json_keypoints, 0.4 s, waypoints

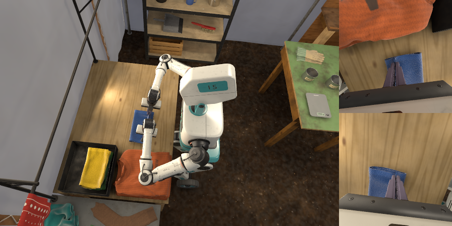R 358 -153 835, 13 0 -99, -99 3 -13, 3. L 368 45 834, 13 -1 -99, 99 -9 13, 4. Base. Camera 247 587 2304, -2 -46 -89, -100 -6 6
{"right": {"points": [342.3, -152.7, 954.0, 370.0, -152.8, 836.7, 346.8, -152.2, 833.5]}, "left": {"points": [351.5, 46.2, 952.6, 379.3, 43.7, 835.3, 355.9, 45.8, 832.1]}, "base": [0.0, 0.0, 0.000]}

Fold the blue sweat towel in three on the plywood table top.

{"right": {"points": [340.9, -153.4, 951.9, 383.9, -153.9, 836.8, 332.0, -153.0, 829.4]}, "left": {"points": [350.5, 46.4, 951.6, 392.2, 42.8, 836.2, 341.1, 47.4, 829.2]}, "base": [-0.7, 0.0, 0.000]}
